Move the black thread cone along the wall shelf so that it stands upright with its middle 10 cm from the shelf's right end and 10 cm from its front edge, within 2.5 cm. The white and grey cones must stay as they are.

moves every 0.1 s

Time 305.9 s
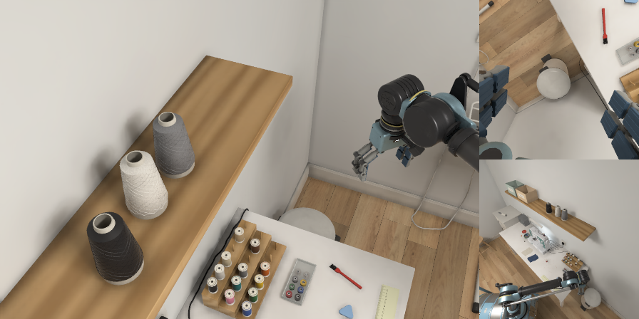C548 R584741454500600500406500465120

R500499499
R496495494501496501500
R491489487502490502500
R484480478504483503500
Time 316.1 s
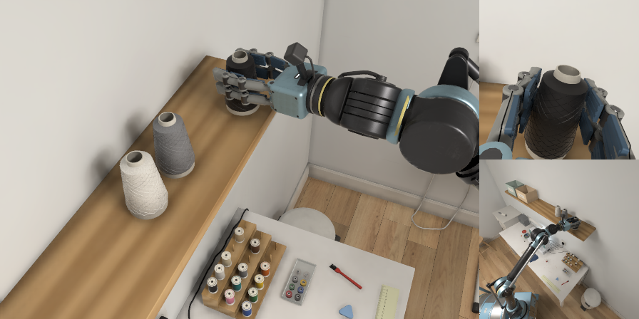C548 R493629416420515558559500581054

R486504525
R486505522500501500500
R488504516
R490504511
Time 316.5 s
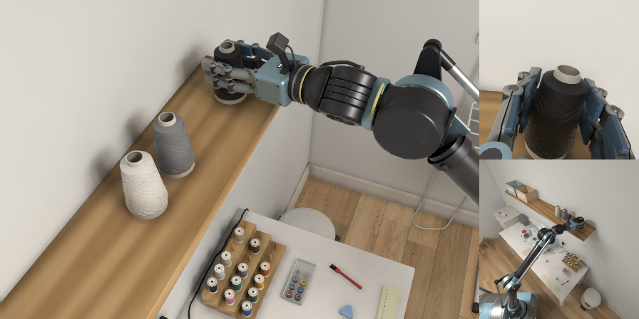C548 R487631425421515559560500580054

R495501504
R498500500
hold
hold
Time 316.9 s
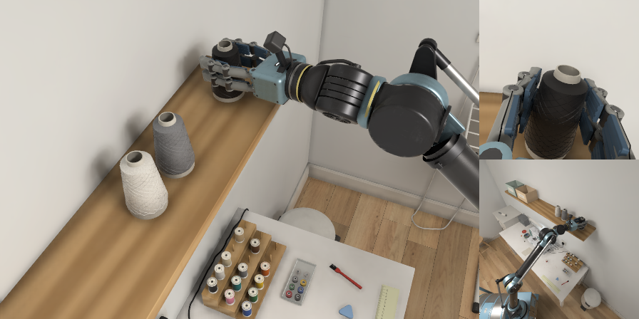C548 R487632427421515559560500580054

hold
R499499496
hold
R498498495
hold
R499499496
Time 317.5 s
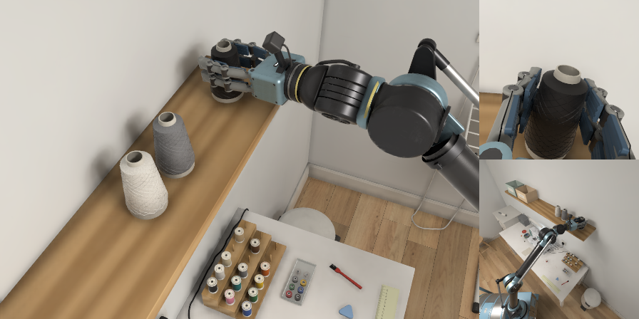C548 R486632427421515559560500580054

hold
hold
hold
R499501496501500501500
R499503496
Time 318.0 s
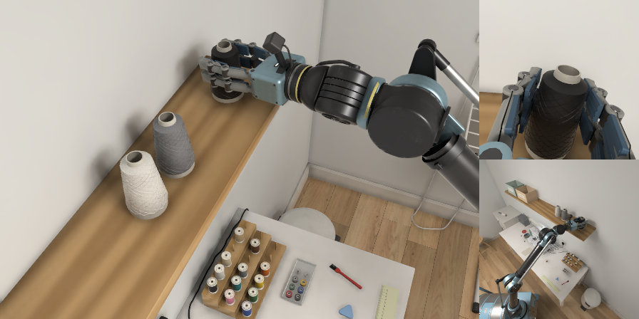C548 R486632427420514559559500580054

R500504496
R500504496
R499504496
R498499497
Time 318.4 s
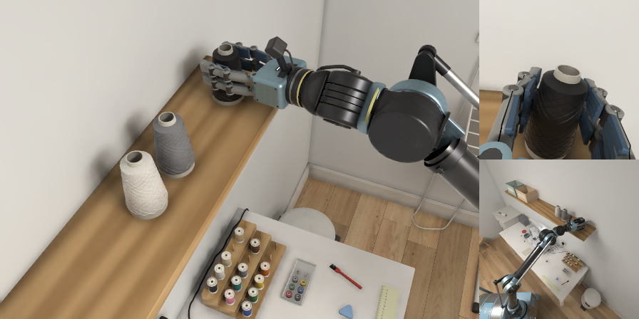C548 R487633427420513559559500581054

hold
hold
hold
hold
hold
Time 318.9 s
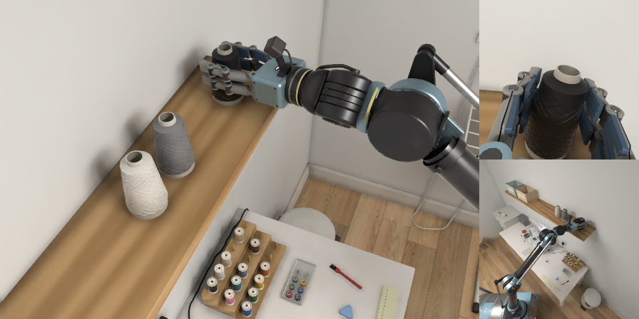C548 R486633427420513559559500580054

R499499496500501500523
hold
hold
hold
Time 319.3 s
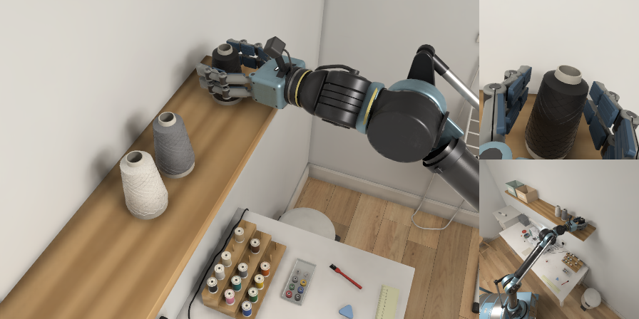C548 R486633427421514559560500580078

R502498495500500500540
R507498491500500500540
R515497484500500500532
R522496478
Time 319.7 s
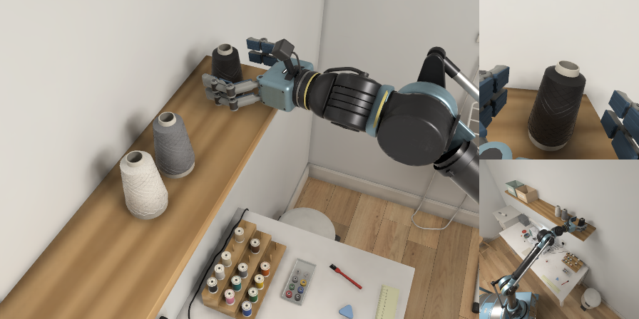C548 R491633423420514559560500580120

R528495474
R532495470
R534495469
R532495471500501499500
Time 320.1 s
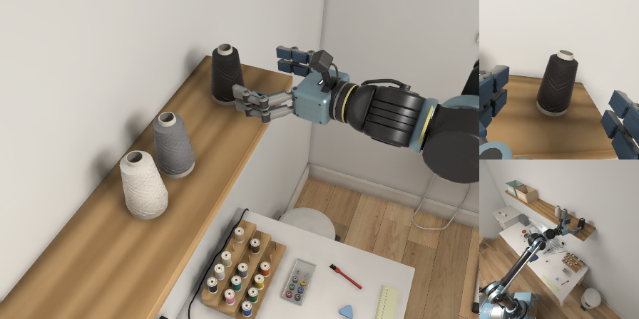C548 R505631413420513559560500580120

R526495475
R518496479
R511498486
R505499492
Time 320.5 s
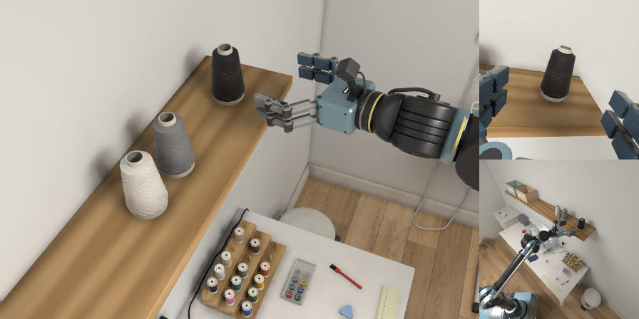C548 R512630407421514560560500580120

hold
hold
hold
hold
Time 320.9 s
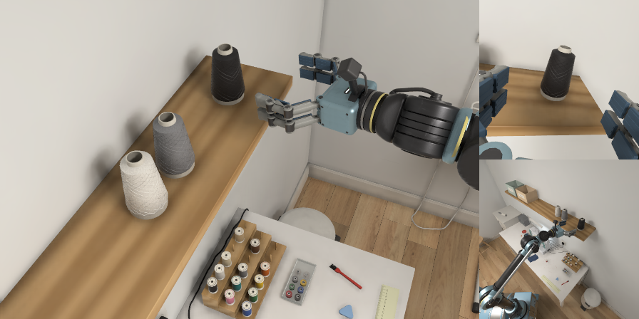C548 R512630407421514560560500580120

hold
hold
hold
hold
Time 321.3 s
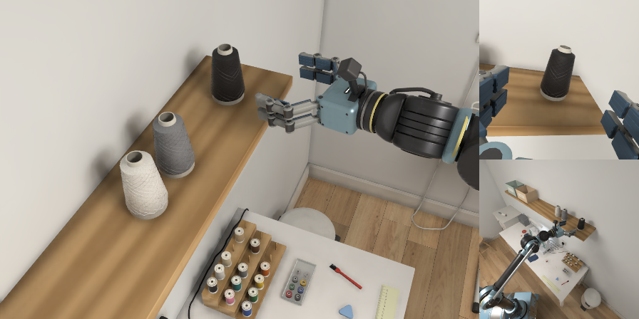C548 R512630407421514560560500580120

done
